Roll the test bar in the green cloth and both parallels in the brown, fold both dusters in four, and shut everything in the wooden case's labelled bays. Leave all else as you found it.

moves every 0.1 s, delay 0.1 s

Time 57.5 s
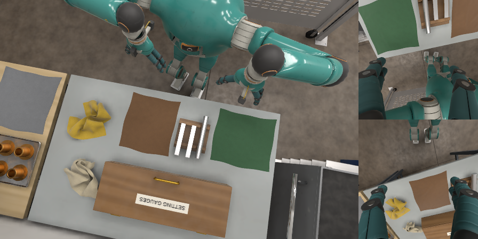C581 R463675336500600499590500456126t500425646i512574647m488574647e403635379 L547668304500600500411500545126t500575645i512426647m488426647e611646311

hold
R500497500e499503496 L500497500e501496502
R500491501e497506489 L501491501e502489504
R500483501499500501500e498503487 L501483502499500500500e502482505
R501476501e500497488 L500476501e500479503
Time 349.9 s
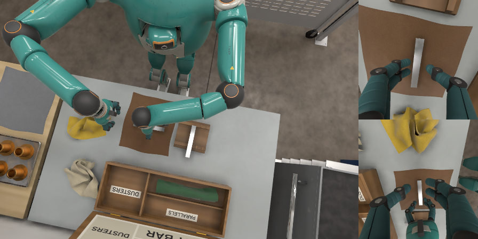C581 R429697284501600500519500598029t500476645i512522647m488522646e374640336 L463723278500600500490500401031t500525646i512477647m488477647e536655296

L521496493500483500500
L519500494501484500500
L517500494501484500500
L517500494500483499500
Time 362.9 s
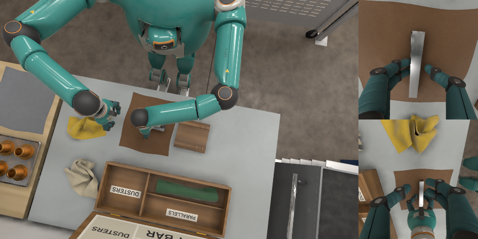C581 R429697284501600500519500598029t500476645i512522647m488522646e374640336 L460731279500600500480500402028t500522645i512477646m488477646e532661296

Lm500503500
hold
Lm500503500
Li500502500
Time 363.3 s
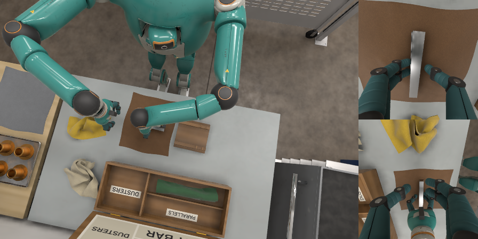C581 R429697284501600500519500598029t500476645i512522647m488522646e374640336 L460731279500600500480500402027t500522645i512478646m488478646e532661296

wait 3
Lm500503500
hold
hold
Lm500503499
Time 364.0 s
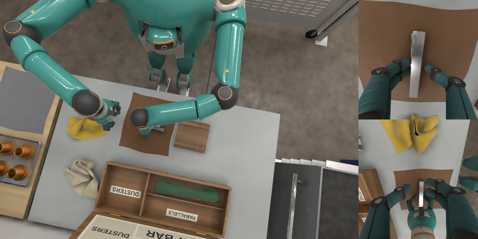C581 R429697284501600500519500598029t500476645i512522647m488522646e374640336 L460731279500600500480500402027t500522645i512478647m488478647e532661296

hold
hold
Lm500503499
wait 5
Lm500503499
hold
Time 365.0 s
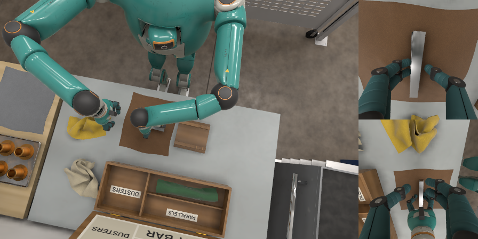C581 R429697284501600500519500598029t500476645i512522647m488522646e374640336 L460731279500600500480500402026t500522645i512478647m488478646e532661296

hold
Li500501499
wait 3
Li500499501
hold
hold
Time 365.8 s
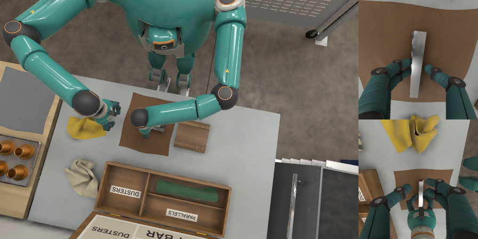C581 R429697284501600500519500598029t500476645i512522647m488522646e374640336 L460731279500600500480500402026t500522645i512479646m488479646e532661296

hold
Lm500502500
hold
Lm500501500
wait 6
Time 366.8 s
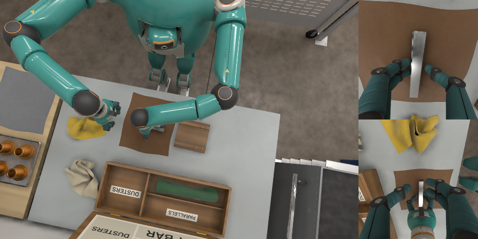C581 R429697283501600500519500598029t500476645i512522647m488522646e374640336 L460731279500600500480500402026t500522645i512478647m488479646e532661296

hold
hold
hold
hold
Lm500500499
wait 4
Lm500501501
hold
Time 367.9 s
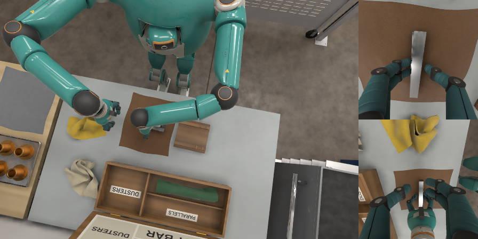C581 R429697283501600500519500598029t500476645i512522647m488522646e374640336 L460731279500600500480500402027t500522645i512478647m488478646e532661296

hold
hold
hold
hold
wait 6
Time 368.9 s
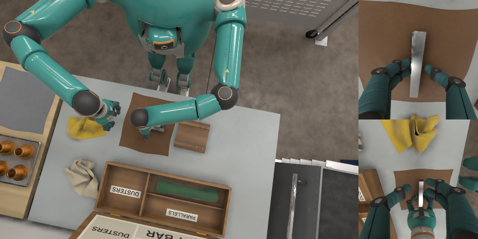C581 R429697284501600500519500598029t500476645i512522647m488522646e374640336 L460731279500600500480500402027t500522645i512478647m488478647e532661296

hold
hold
Lm500500499
hold
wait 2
